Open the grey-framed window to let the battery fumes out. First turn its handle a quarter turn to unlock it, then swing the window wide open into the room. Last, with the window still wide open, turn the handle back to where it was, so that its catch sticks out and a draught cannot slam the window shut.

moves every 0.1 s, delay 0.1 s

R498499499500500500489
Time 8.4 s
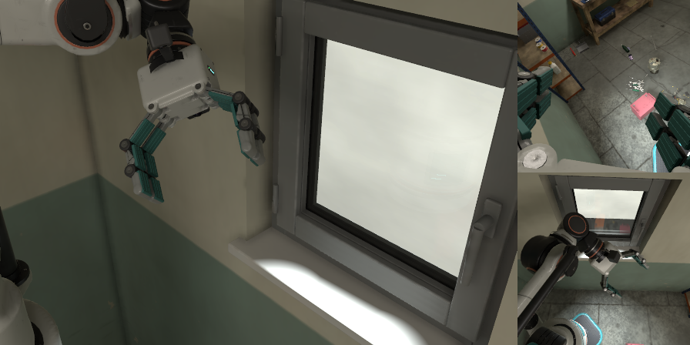C531 R484582379524557421409541502120e355538387

R502502501501497501500
R509507505502492503478
R517514510502486506500
R525521515503481508488
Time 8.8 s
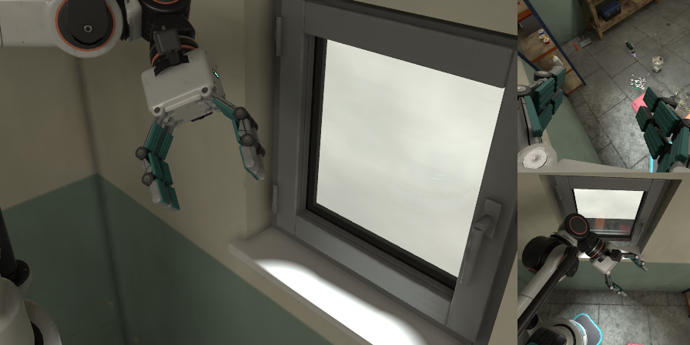C531 R487585381528559425408538495098e355538388

R532527519503476508500
R539531523503471508487
R541534525502469507500
R542534526501469505487
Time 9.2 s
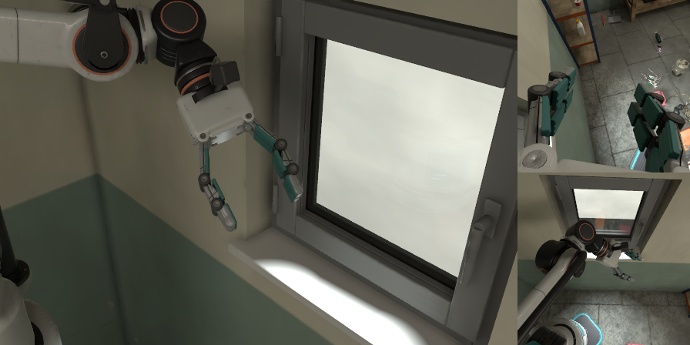C531 R506600392548567444414525456076e362535391

R542534526500469502500
R542534526499470500487
R541533526497471497500
R542533525495471494496
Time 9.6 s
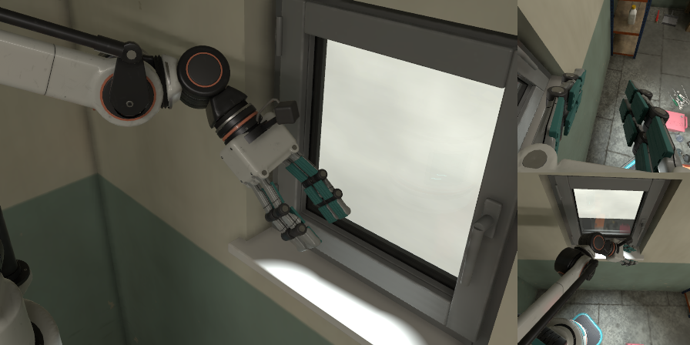C531 R523614402565567465437522426052e370533395

R542533525494472492500
R541533525493474490500
R541533526491476488500
R542533525490478486500
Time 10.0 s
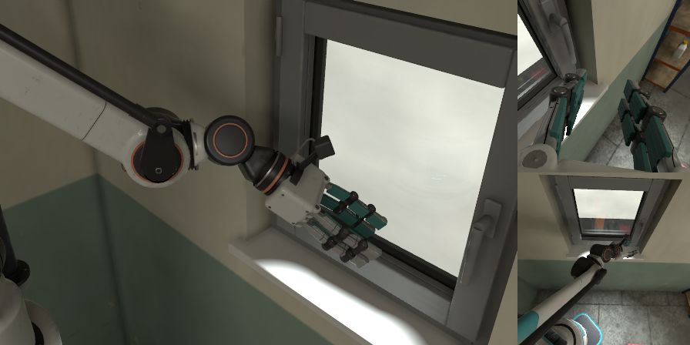C531 R542630413583555488474518405050e391531400

R538530523490481486500
R532526519491484487500
R524520515493488489500
R517514510495492492500
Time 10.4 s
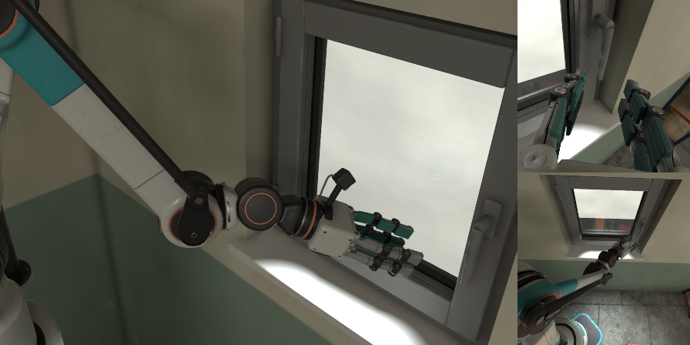C531 R561644424594534506505504400050e427539407

R509507505497496495500
R502502501
hold
R498499499500500500500
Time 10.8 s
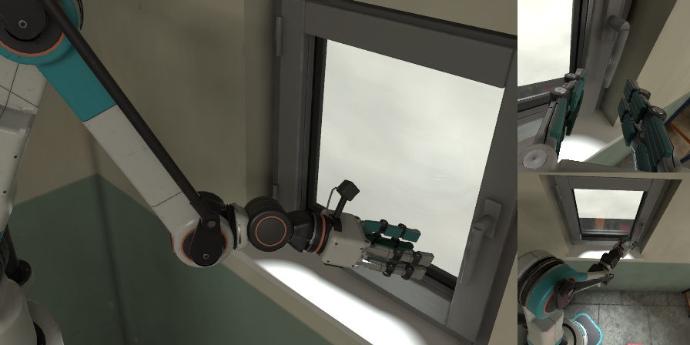C531 R563646425595530508508500400050e433542408

hold
hold
R507504499
R519512498
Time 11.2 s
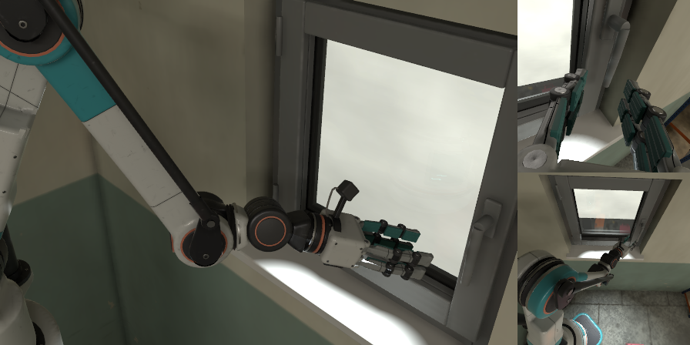C531 R564646425595530508508500400050e434542408

R530520497
R536526496
R533524497500501500500
R526516498500501500486
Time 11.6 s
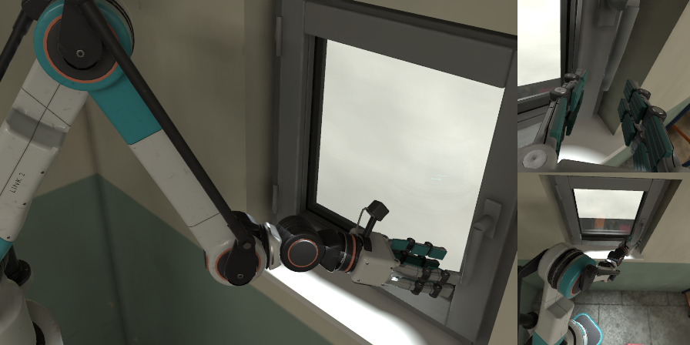C531 R578657424595530508508500400050e448550409

R517508499
R510504499500500500460
R505501499500501501460
R502499499500501501479
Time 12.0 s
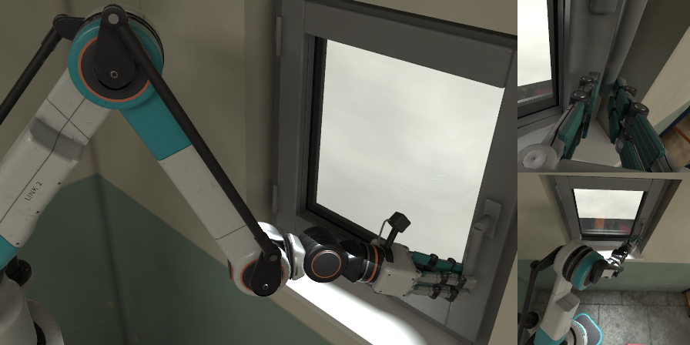C531 R585661424595530507507500400016e456556409

R501499500501500501500
R499499501502500501500
R496499504505501503500
R493498509508501505500
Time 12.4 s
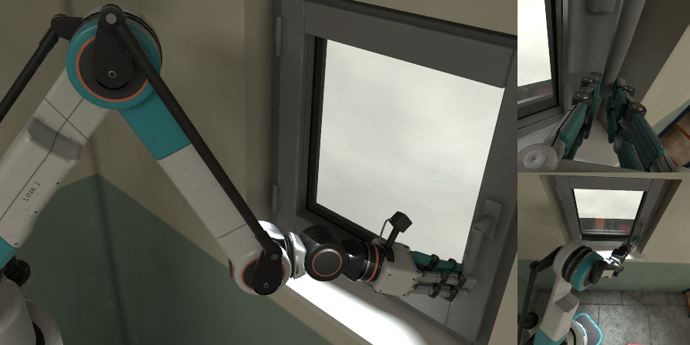C531 R585661424595531507507502400016e456556410

R488496513512501508500
R484495517516502510500
R483493519517502510500
R483491519517502509500
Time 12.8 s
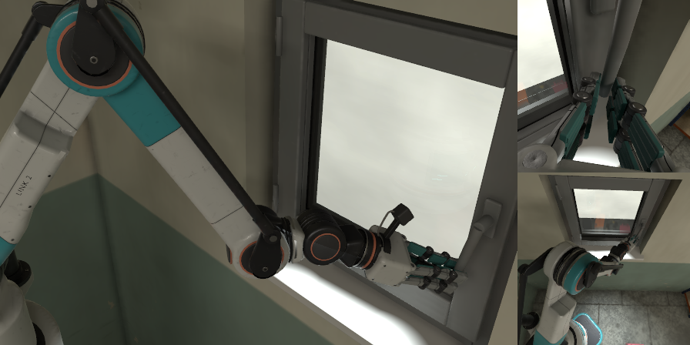C531 R582660429591541509502519402016e450552410

R483489518517502509500
R484487518517502509500
R484485518517503508500
R485483517517503508500
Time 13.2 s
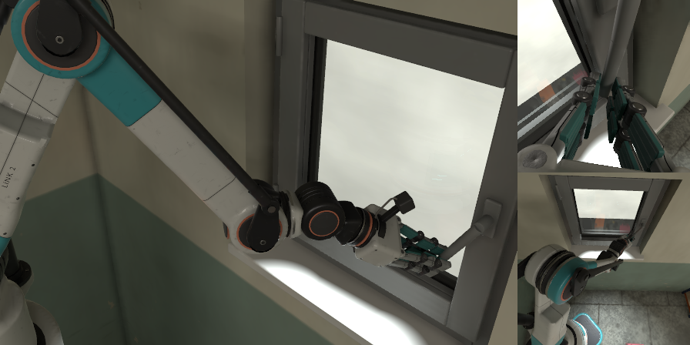C531 R575656435583554517491542410016e439545409

R486482516517503509500
R488481515516504509500
R489480514515505509500
R490478513516505509500
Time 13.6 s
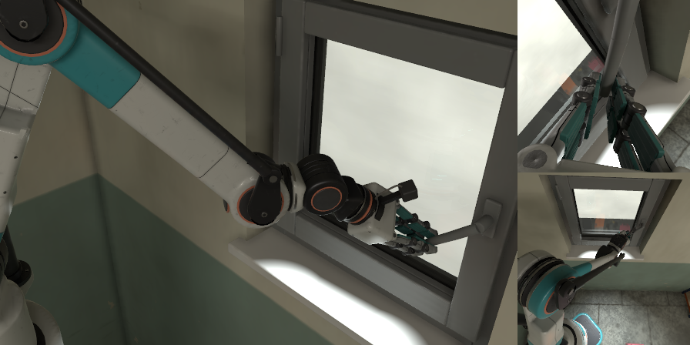C531 R571650440575562523479555419016e433542408

R491477511516505509500
R492477510515505509500
R494476509515506509500
R495475508515506510500
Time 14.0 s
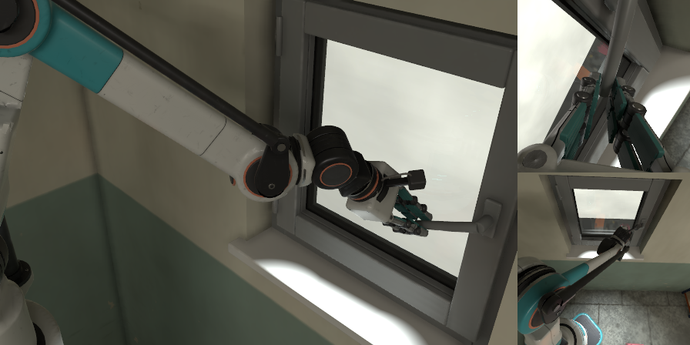C531 R568642443565569532464565433016e427539406

R496476506513506509500
R498478505511506508500
R498481504510505506500
R499485503508504504500
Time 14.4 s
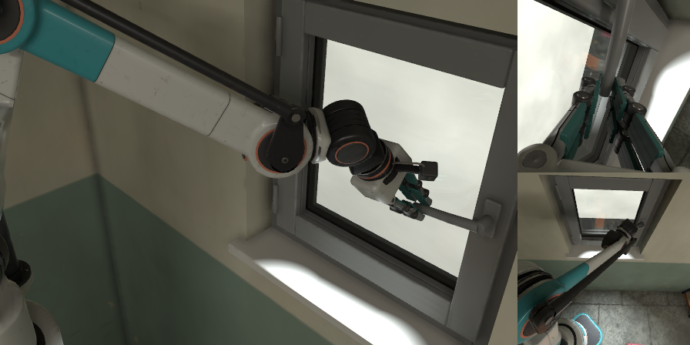C531 R567633445556573539449568447016e424538405

R499490503505503501500
hold
R499495502502502499500
hold
R499495502502502499500
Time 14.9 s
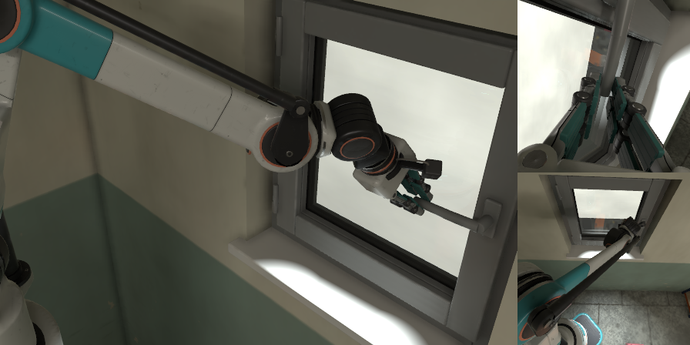C531 R567631445555573541446568450016e424537404

R496497500
R490499496501504499500
R480500488500507501500
R470500482500509503500
R460500478500511505500
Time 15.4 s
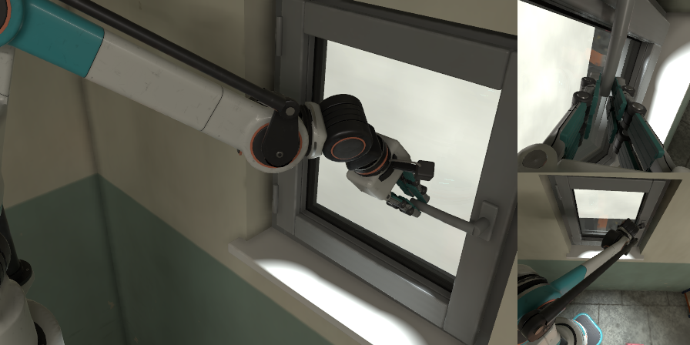C531 R564631443557573538445569453016e419536404

R453500476501513506500
R449501478501514506500
R447501480501514506500
R446501484502514505500
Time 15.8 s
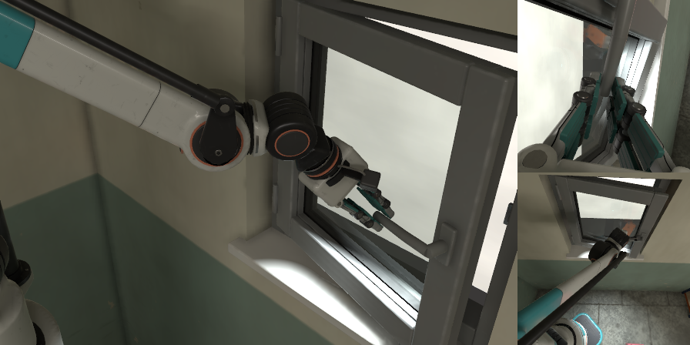C531 R545631433560576525433565464016e401532401

R446502487502514505500
R445502491503514505500
R445502493503513505500
R445502497504513504500
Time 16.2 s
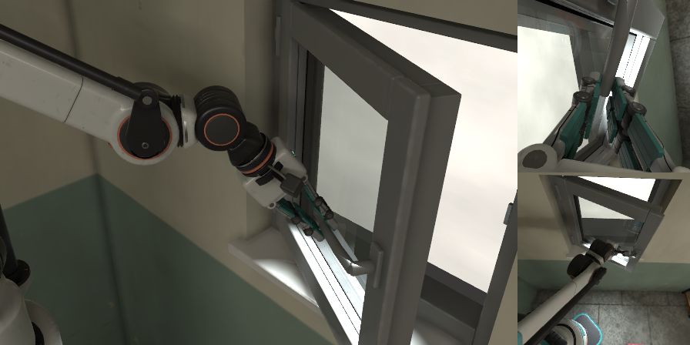C531 R522631427561579512423562482016e377532397

R444502500505513504500
R444502504506513504500
R445502507506512503500
R447502510507511503500
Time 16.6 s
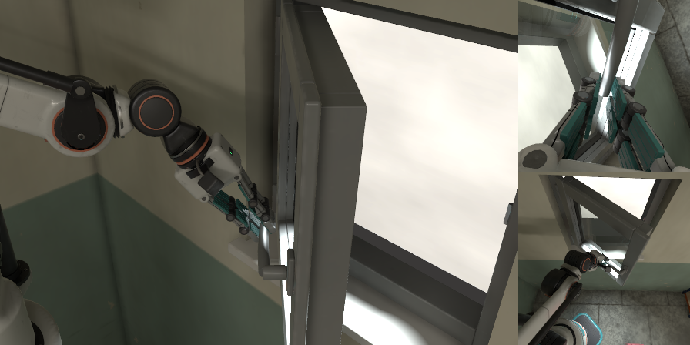C531 R497631427559581503419559502016e355538388

R449502513508511503500
R452502515508510502500
R454502517509509501500
R457502519510508502500
